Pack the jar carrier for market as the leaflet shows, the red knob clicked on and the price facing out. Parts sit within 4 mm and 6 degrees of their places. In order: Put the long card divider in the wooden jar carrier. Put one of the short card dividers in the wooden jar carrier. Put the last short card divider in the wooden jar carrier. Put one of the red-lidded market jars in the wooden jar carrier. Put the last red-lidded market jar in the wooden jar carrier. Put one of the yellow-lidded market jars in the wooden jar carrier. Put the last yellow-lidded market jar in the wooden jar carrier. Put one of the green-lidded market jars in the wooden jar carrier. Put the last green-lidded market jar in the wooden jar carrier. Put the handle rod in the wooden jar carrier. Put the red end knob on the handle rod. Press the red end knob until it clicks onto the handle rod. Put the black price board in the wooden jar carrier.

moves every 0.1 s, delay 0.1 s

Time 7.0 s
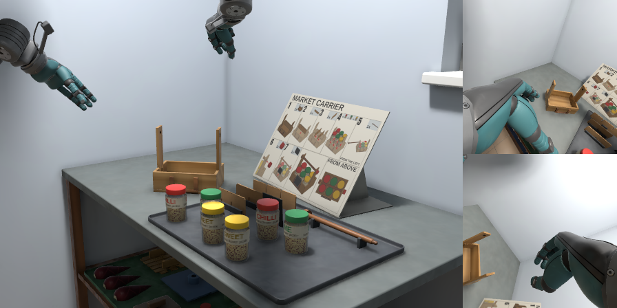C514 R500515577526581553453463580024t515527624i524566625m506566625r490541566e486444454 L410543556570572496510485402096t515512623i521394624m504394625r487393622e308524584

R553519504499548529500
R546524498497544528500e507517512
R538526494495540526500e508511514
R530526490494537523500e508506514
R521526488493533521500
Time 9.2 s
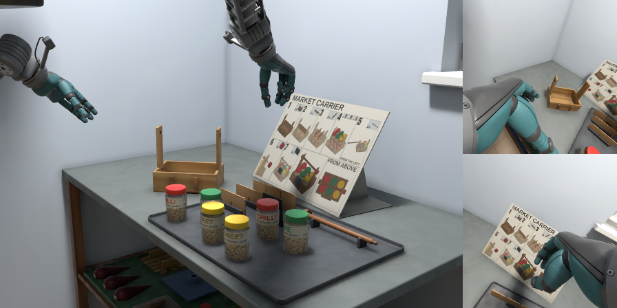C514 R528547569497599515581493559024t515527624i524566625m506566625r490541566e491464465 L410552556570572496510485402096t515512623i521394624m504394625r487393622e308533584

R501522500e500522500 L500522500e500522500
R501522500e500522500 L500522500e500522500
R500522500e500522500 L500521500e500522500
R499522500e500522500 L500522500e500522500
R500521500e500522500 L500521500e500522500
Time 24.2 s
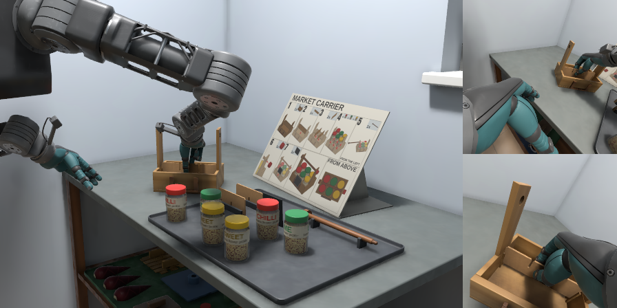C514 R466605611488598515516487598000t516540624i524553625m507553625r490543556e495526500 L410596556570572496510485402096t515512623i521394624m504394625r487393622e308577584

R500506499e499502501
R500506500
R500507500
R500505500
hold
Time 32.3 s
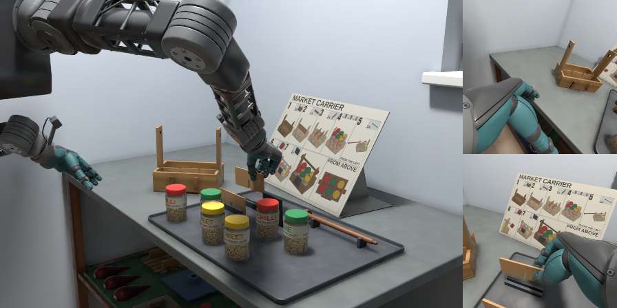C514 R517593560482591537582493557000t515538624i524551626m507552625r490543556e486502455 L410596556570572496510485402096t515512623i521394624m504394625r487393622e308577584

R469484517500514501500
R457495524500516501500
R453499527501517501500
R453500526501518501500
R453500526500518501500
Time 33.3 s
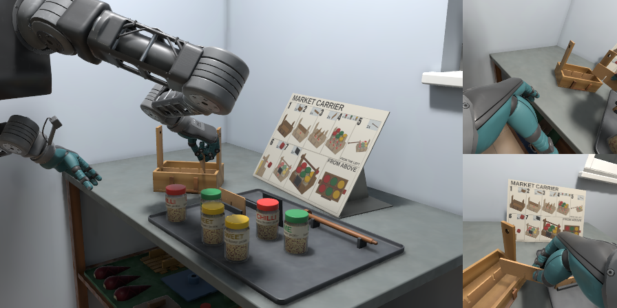C514 R481586581500590543599495510000t515538624i524551626m507552625r490543556e492526480 L410596556570572496511485402096t515512623i521394624m504394625r487393622e308577584

R492500543500518500500
R503503540500516500500m499497499
R506509529500512500500
R504511515500507501500
R502507505500503500500
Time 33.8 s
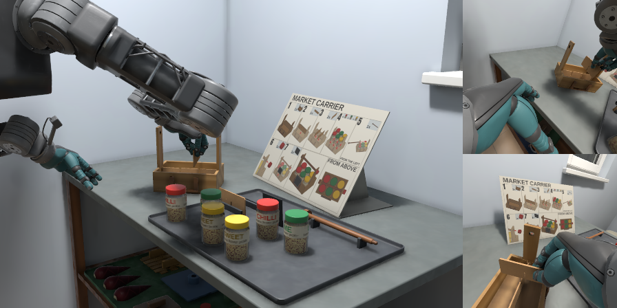C514 R474587600512590541598496481000t515538624i524551626m506553625r490543556e487541507 L411596556570572497511485402096t515512623i521394624m504394625r487393622e308577584

hold
hold
hold
R500500500498500500500
R500500502495501500500
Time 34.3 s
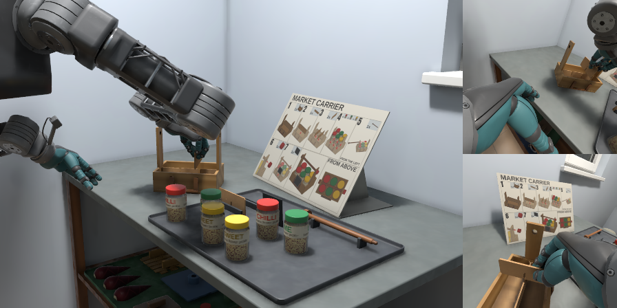C514 R475590602513590541597496477000t515538624i524551626m506553625r490543556e486543509 L410596556570572496510485402096t515512623i521394624m504394625r487393622e308577584

R500501503494502500500
R500502503495502499500
R500503501496501499500
R500505500
R500506500501500500500
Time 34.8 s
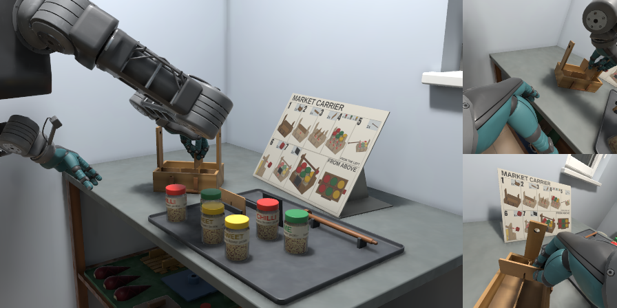C514 R475591603515593533597493475000t515538624i524551626m506553625r490543556e485543513 L410596556570572496510485402096t515512623i521394624m504394625r487393622e308577584

R500506500503500500500
R500506500504500500500e502499497
R500506499504500499500e502499496
R500506499503500499500
R499506498502500500500
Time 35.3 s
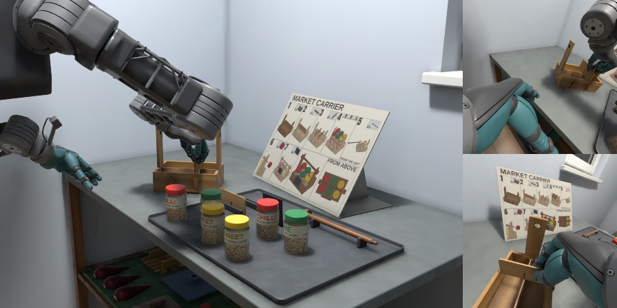C514 R475593603515592537597494475000t515538624i524551626m506553625r490543556e485544512 L410596556570572496510485402096t515512623i521394624m504394625r487393622e308577584

R499506498502500500500
R500506499
R501506500
R500506500
R500506500
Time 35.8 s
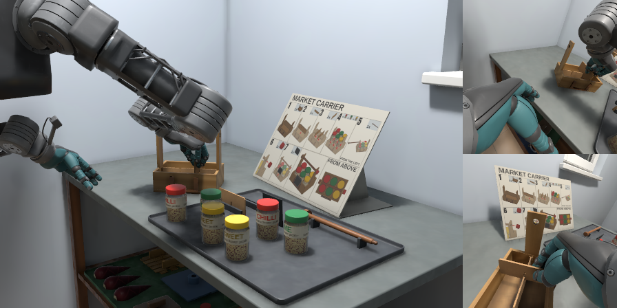C514 R475596602516591539597494475000t515538624i524551626m506553625r490543556e484545510 L410596556570572496510485402096t515512623i521394624m504394625r487393622e308577584

R500506500
R500506500
R500505500
R500505500
R500506500
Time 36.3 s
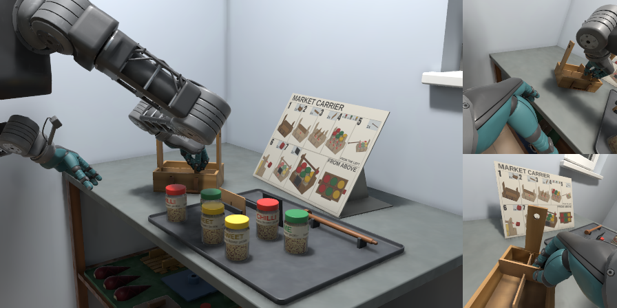C514 R475599602516591539597494474000t515538624i524551626m506553625r490543556e484546510 L410596556570572496510485402096t515512623i521394624m504394625r487393622e308577584

R500506500
R500506500
R500506500
R500506500
R500506500
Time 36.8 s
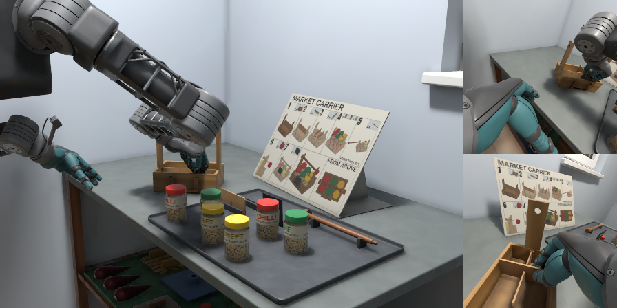C514 R475602602516591539597494474000t515538624i524551626m506553625r490543556e483547510 L410596556570572496510485402096t515512623i521394624m504394625r487393622e308577584

R500505500
R500506500
R500506500
R500505500
R500503500
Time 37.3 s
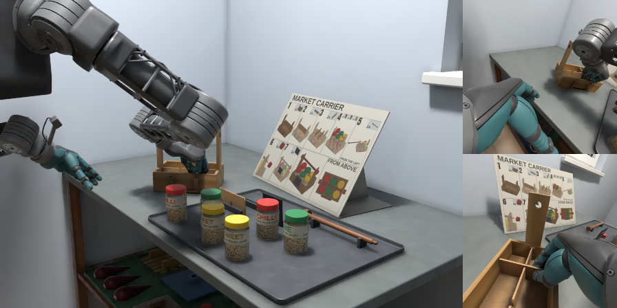C514 R475605602516591539597494475000t515538624i524551626m506553625r490543556e482548510 L410596556570572496510485402096t515512623i521394624m504394625r487393622e308577584

hold
hold
R500500500
hold
hold
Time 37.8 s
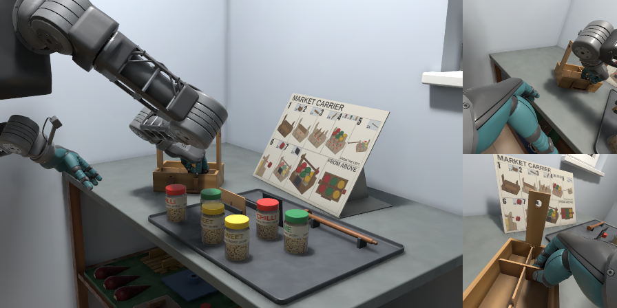C514 R475606602516591539597494475000t515538624i524551626m506553625r490543556e482548510 L411596556570572496510485402096t515512623i521394624m504394625r487393622e308577584

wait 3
Rt501507498i499495498m500497499
Rt500502500i500499500m500499500
Rt500499500i500501500m500501500
Rt500497500i500504500m500504500
Rt500495500i500506500m500506500
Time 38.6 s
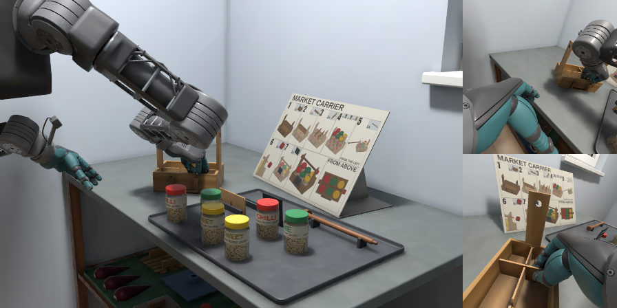C514 R475606602516591539597494475001t515537624i524552626m506554626r490543556e482548510 L410596556570572496510485402096t515512623i521394624m504394625r487393622e308577584

Rt500493500i500511500m500507500r500498505
Rt500497500i500507500r500497506
Rr500498507
R500498500r500499505
R500489500r500500504
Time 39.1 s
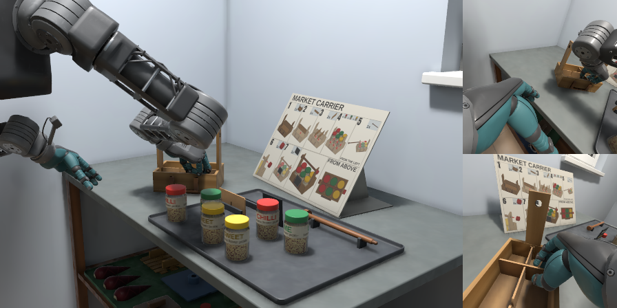C514 R475606602516591539597494475015t515532624i524562626m506562625r490540563e482548510 L410596556570572496510485402096t515512623i521394624m504394625r487393622e308577584

R501479499500499500500
R503470496500497500500
R507468490499494500500
R514472478498489499500e519475470
R519481469497485499500e521468455
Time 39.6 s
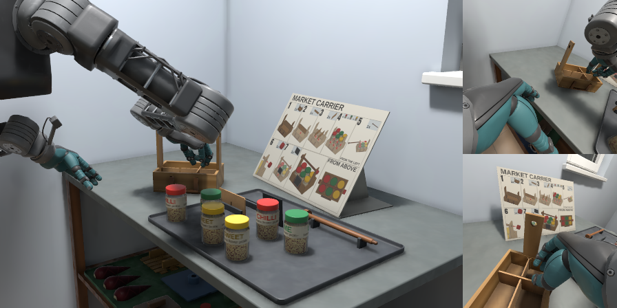C514 R476594600514591539598494480015t515532624i524562626m506562625r490540566e485544507 L410596556570572496510485402096t515512623i521394624m504394625r487393622e308577584

R522490462496482499500e517464445
R522496462497482500500e511463442
R522500462497482500500
R522500462497482500500
R523500461497482499500
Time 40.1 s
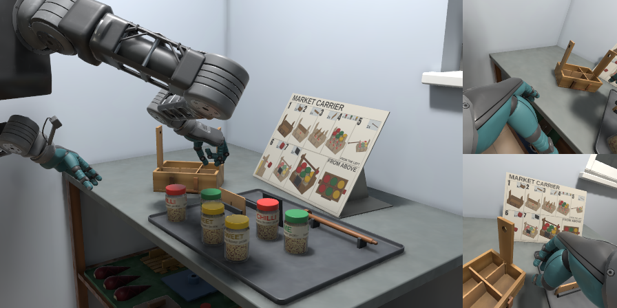C514 R487590581503593537599492511015t515532624i524562626m506562625r490540566e492527481 L410596556570572496510485402096t515512623i521394624m504394625r487393622e308577584

R523500461497482499500
R523500462497482499500
R522500462497482500500
R522500462497482500500
R521501465497483500500
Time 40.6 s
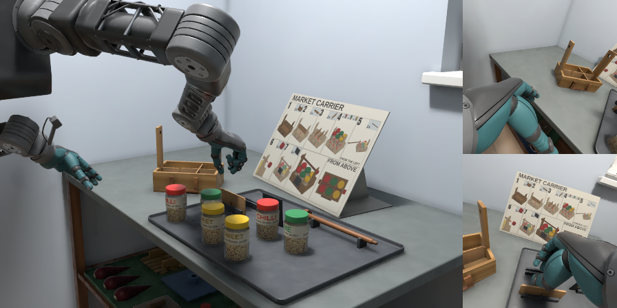C514 R498590562494595531591492541015t515532624i524562626m506562625r490540566e488506458 L410596556570572496510485402096t515512623i521394624m504394625r487393622e308577584

R518505472498486500500
R512509481499489500500
R506508490
hold
hold
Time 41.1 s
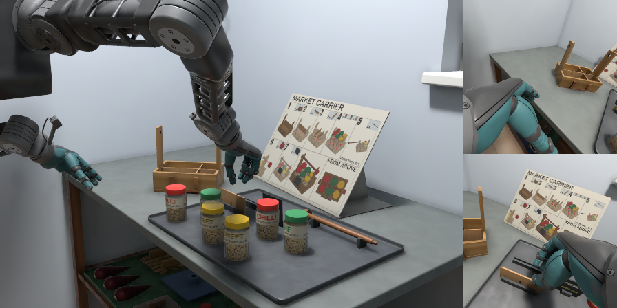C514 R504593551489596526581493558015t515532624i524562626m506562625r490540566e483496450 L410596556570572496510485402096t515512623i521394624m504394625r487393622e308577584

R500500500
hold
hold
R499500500
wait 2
R500501500t500499500i500501500m500501500
R500506502500499499500t500496500i500504500m500504500
R499513504500499498500
R498522504
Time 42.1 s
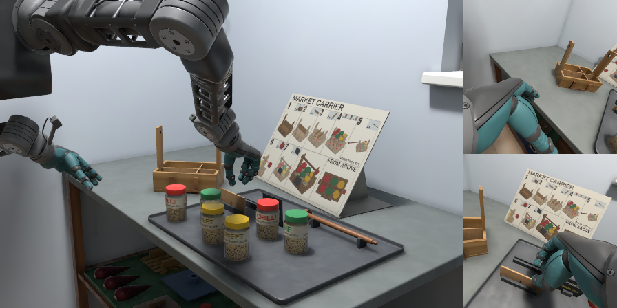C514 R504594551490596526581493558020t515530624i524564626m506564625r490540566e483497450 L410596556570572496510485402096t515512623i521394624m504394625r487393622e308577584

R499527503
R499527502
R500522502
R500513501
hold
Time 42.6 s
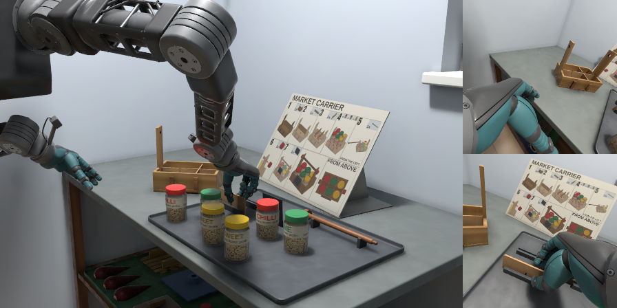C514 R504606553490596526581492559023t515528624i524566626m506566625r490540566e486504455 L410596556570572496510485402096t515512623i521394624m504394625r487393622e308577584

hold
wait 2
Rt500506500i500493500m500495500
hold
Ri499493499m500495500
Rt500504500i499493499m500495500
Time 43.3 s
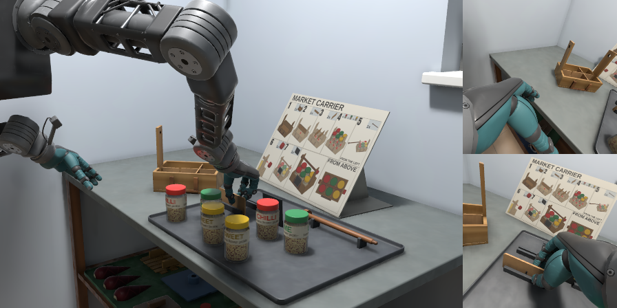C514 R504607553490596526581492558012t515533624i524560626m506561625r490540566e486505455 L410596556570572496510485402096t515512623i521394624m504394625r487393622e308577584

Rt500504500i500494500m500495500
Rt500504500i500495500m500495500
Rt500504500i500495500m500495500
Rt500505500m500495500
Rt501503499i499498499m500499499
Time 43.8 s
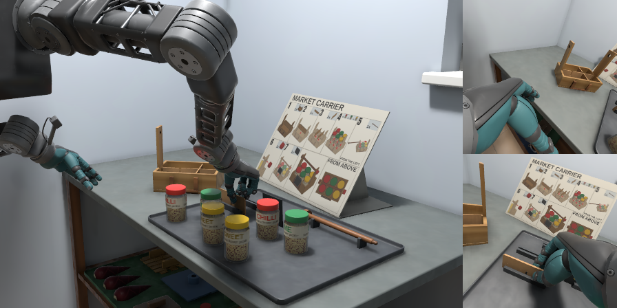C514 R504607553490596526581492558001t515537625i524553626m506554626r490540566e486505455 L410596556570572496510485402096t515512623i521394624m504394625r487393622e308577584

Rt501507497i499496498m500498498r500500498
Rt501512495i498494497m500497497r500500497
Rt501511496r500500497
Ri498493497m500496498r500500497
Rr500500497
